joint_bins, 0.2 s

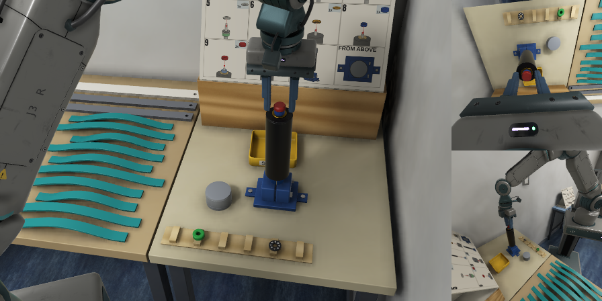R joints 58 38 4 85 -3 57 -29, 391 -477 252, 0 -1 -100, 40 91 0, 33. Torso joints 543. Base. Camera -243 -248 762, 72 -14 -68, -24 -97 -5

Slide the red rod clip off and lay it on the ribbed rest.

128 128 128 128 128 128 128 1 128 128 128 128
